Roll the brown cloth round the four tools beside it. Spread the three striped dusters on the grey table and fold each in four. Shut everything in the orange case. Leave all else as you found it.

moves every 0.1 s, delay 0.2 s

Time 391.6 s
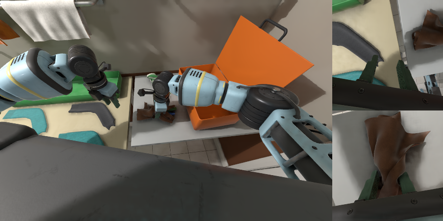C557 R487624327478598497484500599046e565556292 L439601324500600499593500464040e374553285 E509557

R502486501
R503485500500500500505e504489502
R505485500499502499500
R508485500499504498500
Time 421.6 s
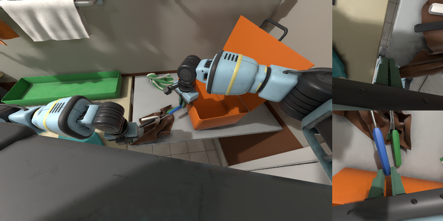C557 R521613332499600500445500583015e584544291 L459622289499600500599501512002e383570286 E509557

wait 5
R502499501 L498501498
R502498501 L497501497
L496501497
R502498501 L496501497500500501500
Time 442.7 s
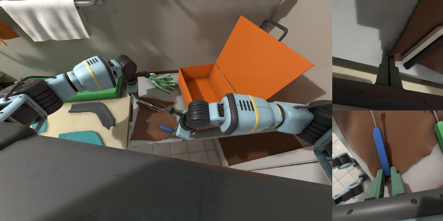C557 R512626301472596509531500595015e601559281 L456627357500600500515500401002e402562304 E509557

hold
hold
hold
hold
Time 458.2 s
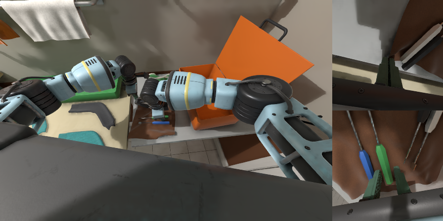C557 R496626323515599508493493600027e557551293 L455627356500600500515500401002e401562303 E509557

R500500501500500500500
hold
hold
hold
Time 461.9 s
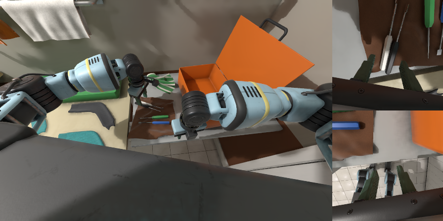C557 R520613291500600500598500520039e596550285 L468619345500600500464500407052e403560304 E509557

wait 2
R495501502500501500500 L500501500
R488501506500502500500 L500502500
R480502510500504500500 L499503500
R474503512499505500500 L499503500500500500497
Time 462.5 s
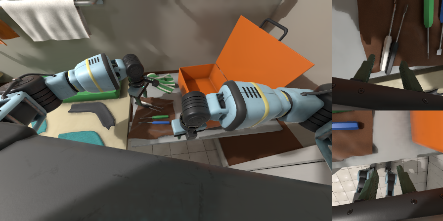C557 R519613291500600500598500519039e594550286 L468619345500600500464500407052e403560304 E509557

R471504512499505500500 L499504500e500498500
R471504512500505500500 L500504501
R475505513501504500500 L500504501
R479507512500503500500 L500506499
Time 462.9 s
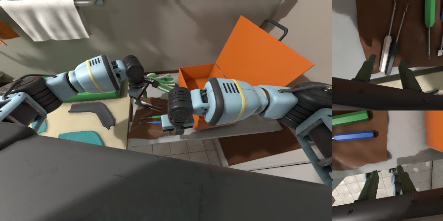C557 R508615297500600499599500512039e582552290 L467621345500600500464500407049e403560304 E509557

R484509512 L500506499
R489510511 L500506500500500500497
R491511511 L500506500
R491512511 L501506500
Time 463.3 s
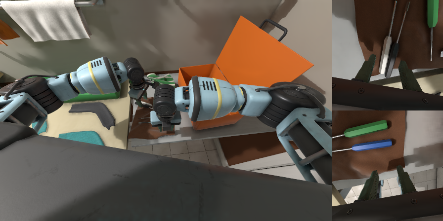C557 R500618302500600499600500508039e574555291 L467623345500600500464500407048e403561304 E509557

R494511508 L500506500
R496510505 L500505500
R498509503 L500504500
R500508502 L500504500
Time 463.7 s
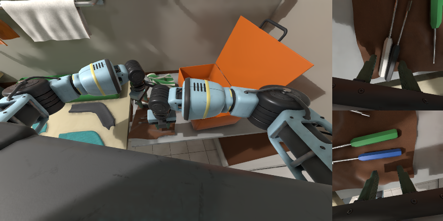C557 R496623306500600499600500509039e570557291 L467626345500600500464500407046e404562304 E509557

R500507501 L500503500
R500505500 L500502500
hold
hold
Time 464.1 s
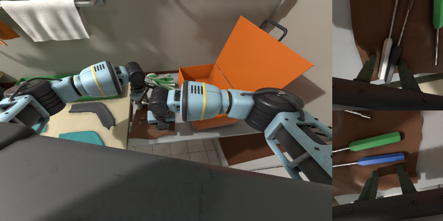C557 R496626307500600500600500509039e569559291 L467627345500600500464500407046e404563304 E509557

L500500500500500500497
hold
hold
hold
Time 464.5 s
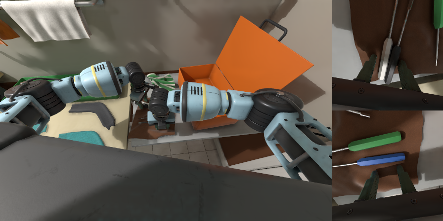C557 R496627307500600500600500509039e569559291 L467628345500600500464500407043e404563304 E509557

hold
L500500500500500500496
hold
hold
hold
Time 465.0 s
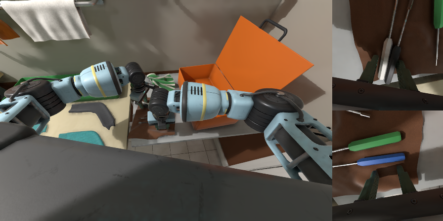C557 R496627307500600500600500509039e569559291 L467628345500600500464500407039e404563304 E509557

L500500500500500500497
hold
hold
hold
L500500500500500500497
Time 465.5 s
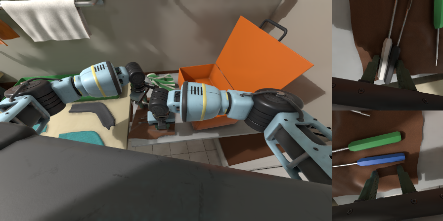C557 R496627307500600500600500509039e569559291 L467628345500600500464500407036e404563304 E509557

hold
hold
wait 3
L500500500500500500496
hold
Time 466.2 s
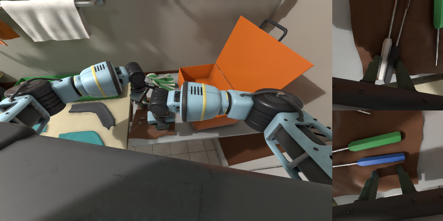C557 R496627307500600500600500509039e569559291 L467628345500600500464500407033e404563304 E509557

hold
hold
L500499500500500500496
hold
L500500500
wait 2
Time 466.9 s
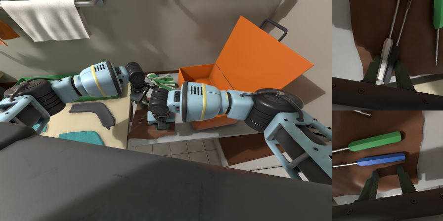C557 R496627307500600500600500509039e569559291 L467628345500600500464500407031e404563304 E509557

hold
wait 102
R500500501 L500499500
R500500502 L500497500
R499500503 L500496500
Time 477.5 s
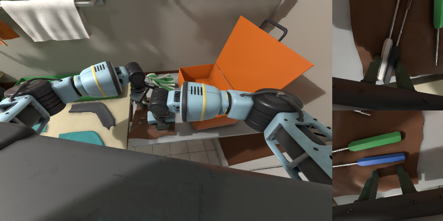C557 R496627307500600500600500509039e569559291 L467628345500600500464500407031e404563304 E509557

R499500504 L500495500
R499500505 L500494500
R500500505e499496502 L500494500
R500500504 L500495500
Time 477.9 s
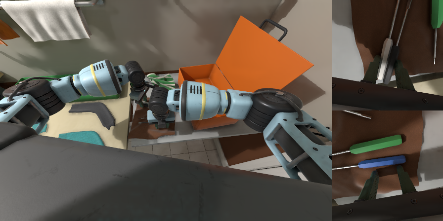C557 R496627309500600500600500508039e569559291 L467625345500600500464500407031e403562304 E509557

R500500504 L500495500
R499499505 L500494500
R499500505 L500495499
R499500503 L500496500
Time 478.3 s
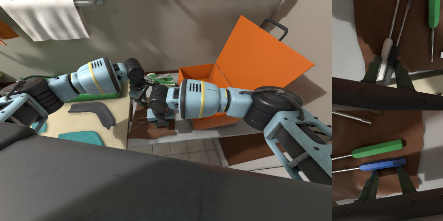C557 R495626311500600500600500509039e568558291 L467623345500600500464500407031e403561304 E509557

R500500502 L500497500
L500498500
hold
hold
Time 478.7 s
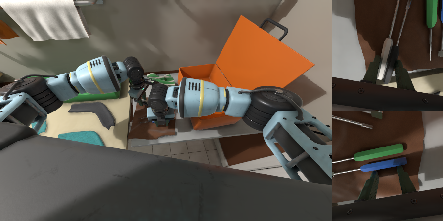C557 R495626312500600500600500509039e568558291 L467621344500600500464500407031e403560304 E509557

hold
hold
hold
hold
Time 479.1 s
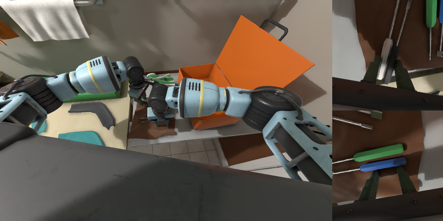C557 R495626312500600500600500509039e568558291 L467621344500600500464500407031e403560304 E509557

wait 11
R501498499 L501496500500497499500
R501496497 L501491499500494499500
R503493494 L501486498500490500500
R504492492 L502484496500486500500
R505492493 L503486496499483500500e500493502
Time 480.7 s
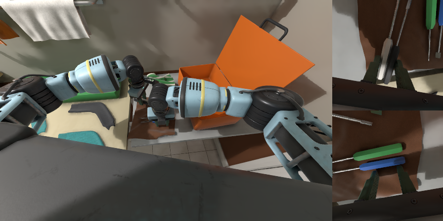C557 R496625311500600500600500509039e569557292 L468619344500600500470500405031e402559304 E509557

R505492493 L503491497499482500500
R506493493 L503495498500482500500
R506495494 L503497497500483500500
R506495495 L503498498500483500500
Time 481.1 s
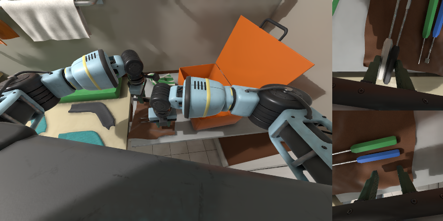C557 R498622308500600500600500508039e572555292 L469614343500600500495500400031e402558305 E509557

R506494495 L503498498500482500500
R506494494 L503498498500482500500
R506494494 L503498498500482500500
R506495495501500500500 L503499497499482500500
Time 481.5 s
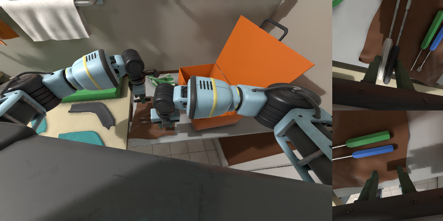C557 R501619305500600500600500509039e575554291 L470613342500600500521500402031e403559305 E509557

R506495494 L503499497499482500500
R506495494 L503498498500482500500
R506495495 L503498498500483500500
R506495494 L503498498500483500500e501499500
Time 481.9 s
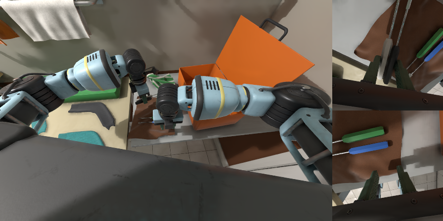C557 R503617302500600501600500509039e579553291 L471612341500600500547500412031e404560305 E509557

R507496494 L503499497500482500500
R508497495 L504499497500482500500
R508499495 L505500496500483500500
R508499495 L505499497500482500500
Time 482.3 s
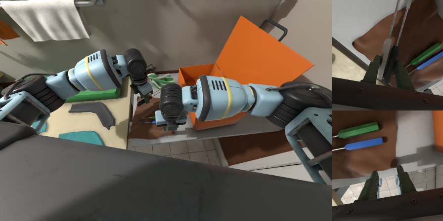C557 R506615300500600501600500508039e582553290 L473612340500600500569500428031e405561305 E509557

R509499495 L504499497500482500500
R509499495 L504499497500482500500
R508499495 L504499496500483500500
R508500495e508496498 L504500496500482500500
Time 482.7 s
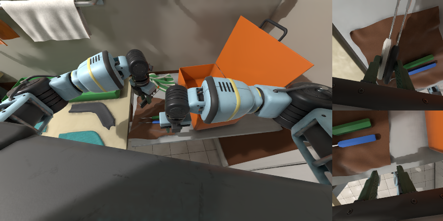C557 R510615298500600500600500509039e586552289 L475612339500600500586500449031e406562305 E509557

R508500495 L505500497500482499500
R509499495 L505500497499483499500e502500501
R509499495 L504499497499482500500
R508499495 L504499497500482500500
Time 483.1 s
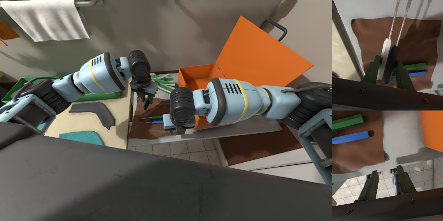C557 R513615296500600500600500509039e590551288 L477612337501600500596499473031e407564305 E509557

R508499496 L505500496500482500500
R508499495 L504500496500483500500
R508499496 L504499496500483500500
R507499497 L505500496500482500500
